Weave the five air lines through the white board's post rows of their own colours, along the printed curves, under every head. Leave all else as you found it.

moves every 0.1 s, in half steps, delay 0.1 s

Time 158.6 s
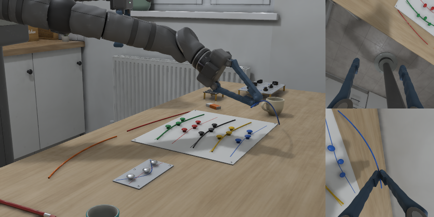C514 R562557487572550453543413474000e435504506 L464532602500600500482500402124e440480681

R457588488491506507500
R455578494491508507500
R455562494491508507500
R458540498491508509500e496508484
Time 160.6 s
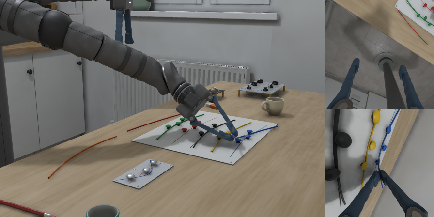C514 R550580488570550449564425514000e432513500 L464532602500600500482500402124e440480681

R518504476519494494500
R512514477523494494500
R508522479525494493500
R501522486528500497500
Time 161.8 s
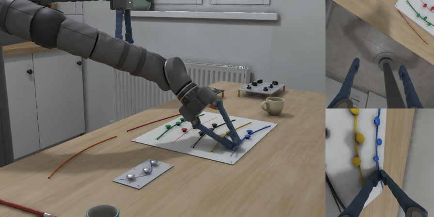C514 R549584483566566464565426485000e431511489 L464532602500600500482500402124e440480681

R500492500500500500516e504488496
R500486502
R500484500
hold
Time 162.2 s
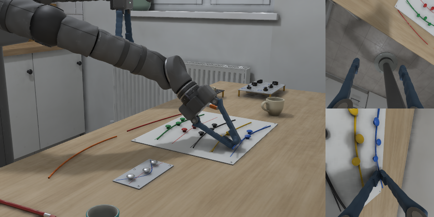C514 R549583484566566464565426485003e431509488 L464532602500600500482500402124e440480681

hold
hold
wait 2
R500490500
R498478502
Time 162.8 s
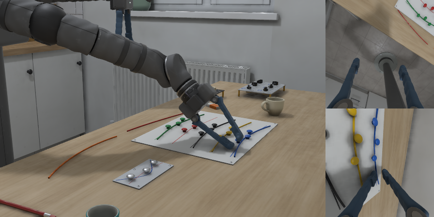C514 R549582484566566464565426485016e431508488 L464532602500600500482500402124e440480681

R493468507502502504500
R479468514505504508500
R459478528509508513500
R436490545512510521500
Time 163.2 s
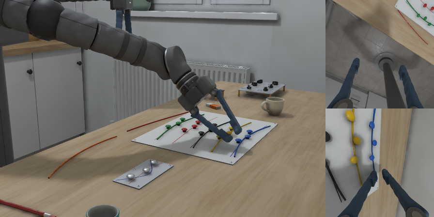C514 R546577486563569464567429481016e431504483 L464532602500600500482500402124e440480681

R416496561517514526500e497470472
R401498570521516532500e498470476
R391500575524520534500e498472480
R387500578526520536500e498478484
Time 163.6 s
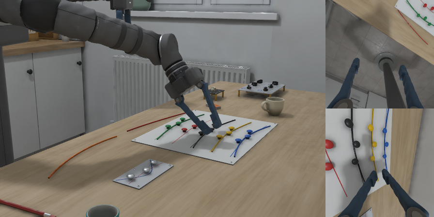C514 R533577495550580467575440470016e431500479 L464532602500600500482500402124e440480681

R387502578526518536500e499482486
R387500578526518536500e499484488
R387500578528518535500e497486488
R387500580528518535500e497488488
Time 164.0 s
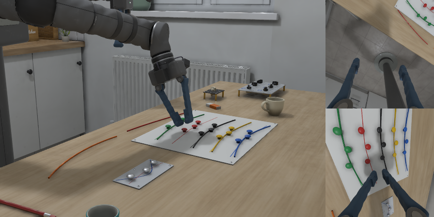C514 R512577510528593476580463453016e430496474 L464532602500600500482500402124e440480681

R387502580529518533500
R387502578529516533500
R397508573527516529500
R408514564525514526500
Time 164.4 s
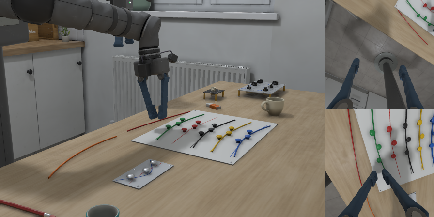C514 R495577521512599489580484442016e429495472 L464532602500600500482500402124e440480681

R431520549518510520500
R453522533514506515500
R474516517509504509500
hold
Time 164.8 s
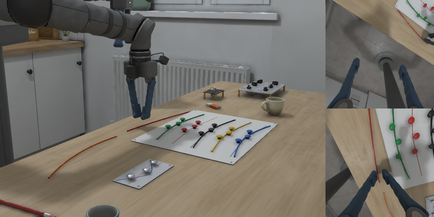C514 R484580529501600499578499437016e428498470 L464532602500600500482500402124e440480681

R494504503
R498502502
hold
hold
hold
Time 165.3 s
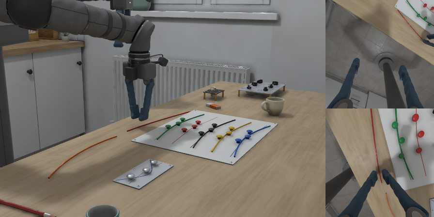C514 R483580530500600500577500436016e427498470 L464532602500600500482500402124e440480681

R498510500
R498522502
R496532502
R498534502500498500500
R498530502
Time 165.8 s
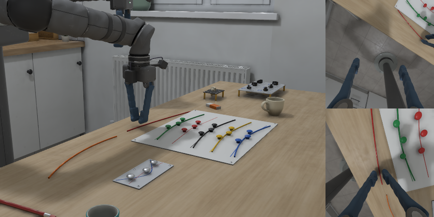C514 R483584530500600500577500436016e427501470 L464532602500600500482500402124e440480681

R498526502
hold
R500508500
R500508500500500500492
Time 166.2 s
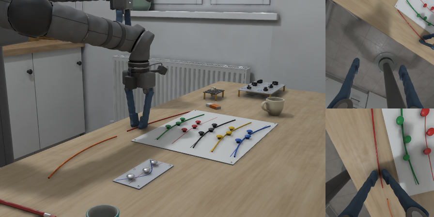C514 R483587530500600500578500437016e427502471 L464532602500600500482500402124e440480681

R500508500500500500492
R500508500500500500492
hold
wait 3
R500506502500500500495
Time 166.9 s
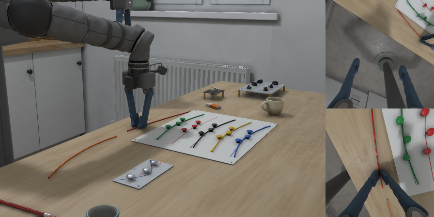C514 R483587530500600500578500437005e427503471 L464532602500600500482500402124e440480681

hold
hold
hold
R500504500
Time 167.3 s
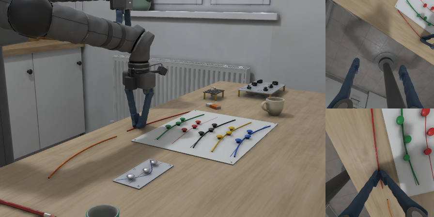C514 R483588530500600500578500437000e427503471 L464532602500600500482500402124e440480681

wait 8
R500502500
R500490502500502500500
R502470504
R507436507500504500500
R511404511500506500500
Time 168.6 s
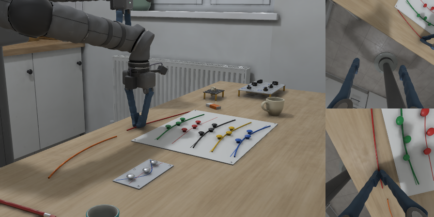C514 R483585530500600500577500436000e428500471 L464532602500600500482500402124e440480681

R513384511498508500500
R519374510498508500500
R530378503496506496500
R544392494493506493500
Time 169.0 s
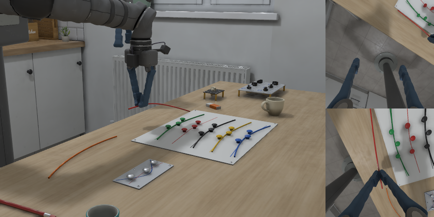C514 R485569532500600499575499434000e429491471 L464532602500600500482500402124e440480681

R562422480489504489500
R579452466484502485500
R597478450480500480500
R612492438475500474500
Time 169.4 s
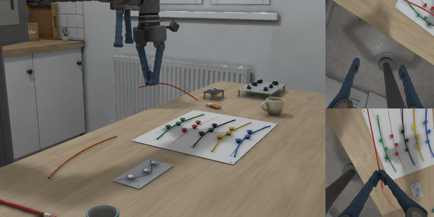C514 R496553528507599493573490432000e432482477 L464532602500600500482500402124e440480681

R618500434475498472500
R614502436475498472500
R599502446479498476500e512508541
R580502456482500480500
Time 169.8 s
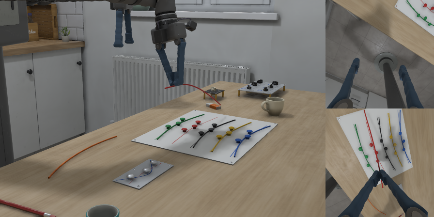C514 R516552518521596480570471435000e434484484 L464532602500600500482500402124e440480681

R557502468486500483500
R538504480491500489500
R521504490495498492500
R512502495
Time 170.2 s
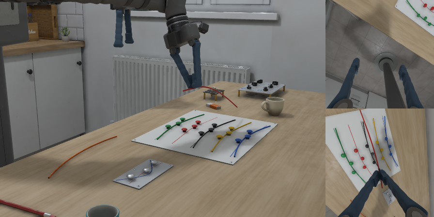C514 R524553513528592473568461437000e435484488 L464532602500600500482500402124e440480681

hold
hold
hold
hold
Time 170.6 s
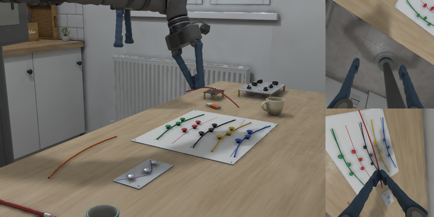C514 R526553512530591472567460438000e435485489 L464532602500600500482500402124e440480681

hold
hold
hold
hold
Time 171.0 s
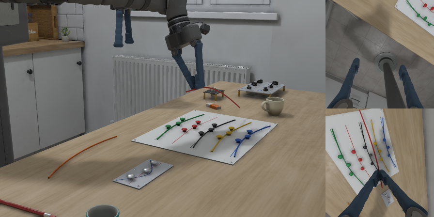C514 R526553512530591472567460438000e435485488 L464532602500600500482500402124e440480681

hold
R496510498
R490524497498500500500
R483544494496502502500
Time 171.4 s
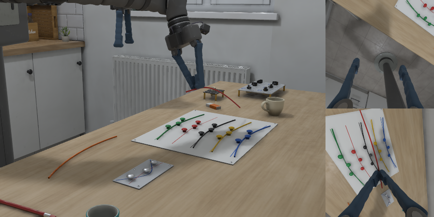C514 R526553512530591473567460438000e435485488 L464532602500600500482500402124e440480681

R477558492494502505500
R469572491494500505500
R465578491493500507500
R463574492493500507500
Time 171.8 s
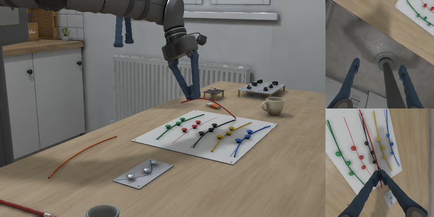C514 R522562511528591470568459439000e434489487 L464532602500600500482500402124e440480681

R464566498493500507500
R464550502491500509500
R465538508487498511500
R465526516484496516500
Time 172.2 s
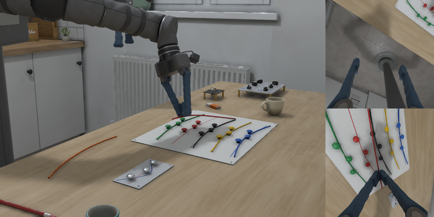C514 R516574510524591466569459441000e434495486 L464532602500600500482500402124e440480681

R468522521480494518500
R470518521478490520500
R474516523476488521500
R476512519474484521500
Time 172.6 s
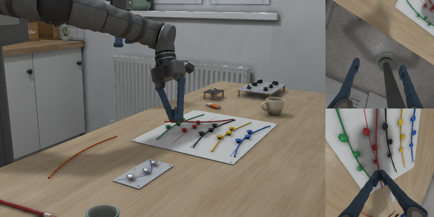C514 R510578514516588455576460449000e435498496 L464532602500600500482500402124e440480681

R482510518474480521500
R491508511476476517500
R502508504479476514500
R518506496483474510500
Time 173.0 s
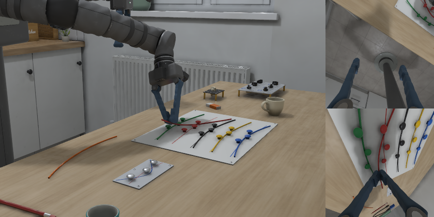C514 R507580516512583446585463462000e435500504 L464532602500600500482500402124e440480681

R531504493487476507500
R539504488492478505500
R543502484496482500500
R544500477502486498500
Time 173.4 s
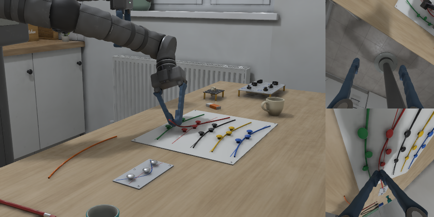C514 R511581515516579441591465478000e435503510 L464532602500600500482500402124e440480681

R541498472508490495500
R531500471514494495500e504486463
R517506474518500494500e503482449
R506516481526506497500
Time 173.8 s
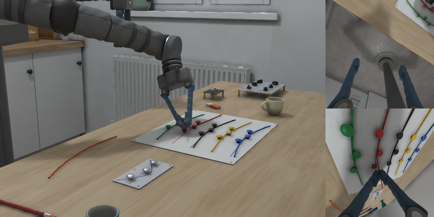C514 R519581510521581445592464482000e435502507 L464532602500600500482500402124e440480681

R500526484534512501500
R498526484541512504500
R495522486541512508500
R485514489543508512500
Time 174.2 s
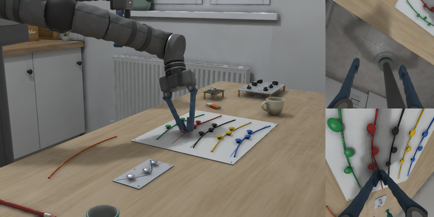C514 R519584508518589458591468472000e435502501 L464532602500600500482500402124e440480681

R477510490542506516500
R473506491538504516500
R473504493530502515500
R481502496519500510500
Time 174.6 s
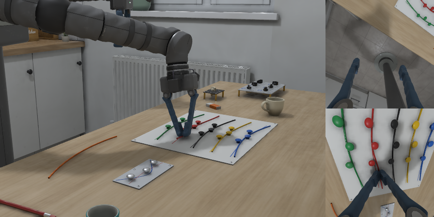C514 R516586506509598480591483462000e433503491 L464532602500600500482500402124e440480681

hold
hold
hold
R500498500500500500516
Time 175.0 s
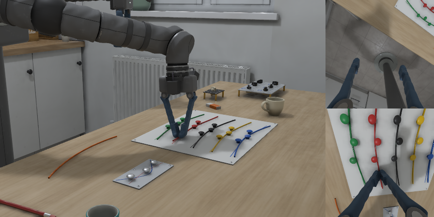C514 R513586505505599488592491461000e433503488 L464532602500600500482500402124e440480681

hold
hold
hold
hold
hold
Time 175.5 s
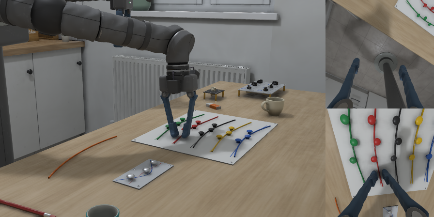C514 R513586505505599488592491461015e433503488 L464532602500600500482500402124e440480681

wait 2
R498488500
R500468500500500502540
R502434500502502502540
R504406500504504502540
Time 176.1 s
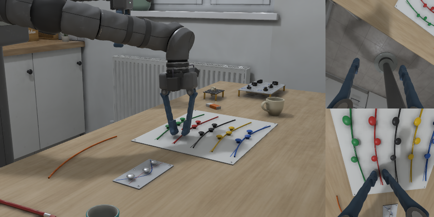C514 R514581506505599489592491461016e433500487 L464532602500600500482500402124e440480681

R506396497508510503540
R510400495511514505540
R512430497515518507540
R512458499515516507540
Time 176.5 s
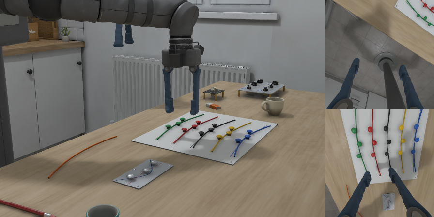C514 R515566505503600493589494455064e433494484 L464532602500600500482500402124e440480681

R510482497513514505540
R508494497506508503527
R504498500504506502500
R502500500
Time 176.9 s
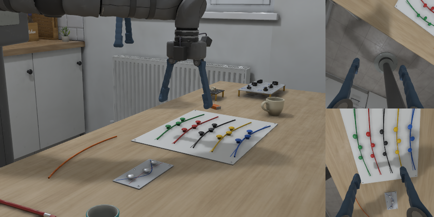C514 R516562505499600500586500448124e435492490 L464532602500600500482500402124e440480681

hold
hold
hold
hold
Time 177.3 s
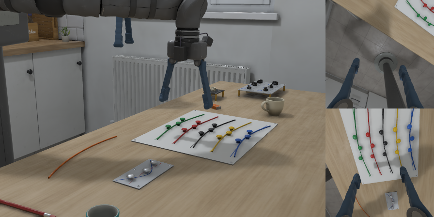C514 R516562505499600500585501448124e435492490 L464532602500600500482500402124e440480681

hold
hold
hold
hold
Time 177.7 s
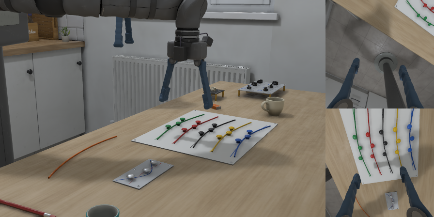C514 R516562504499600500585501448124e435492490 L464532602500600500482500402124e440480681

hold
hold
hold
hold
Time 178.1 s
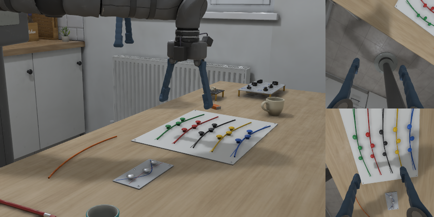C514 R516562504499600500585500448124e435492490 L464532602500600500482500402124e440480681

done
